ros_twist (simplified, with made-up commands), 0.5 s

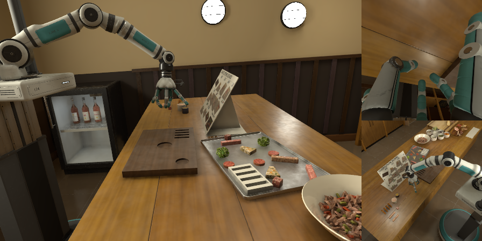R 608 320 108, -6 -19 -98, -30 -93 20, 38, tips 0 -27 147, 113 -36 129, 15 22 147, -15 22 147, -112 -36 130. Base. Camera 935 -856 402, -20 93 -30, 98 19 -7

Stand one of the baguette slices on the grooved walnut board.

twist: {linear: {x: 0.003, y: 0.001, z: -0.002}, angular: {x: 0.00, y: 0.00, z: 0.00}}
gripper: {position: 0.038}
thumb: {thumb_x: 0.000, thumb_y: 0.000, thumb_z: 0.000}
index: {index_x: 0.000, index_y: 0.000, index_z: 0.000}
middle: {middle_x: 0.000, middle_y: 0.000, middle_z: 0.000}
ring: {ring_x: 0.000, ring_y: 0.000, ring_z: 0.000}
little: {little_x: 0.001, little_y: 0.000, little_z: 0.003}
cmd_vel: {linear: {x: 0.154, y: 0.105}, angular: {z: 0.286}}
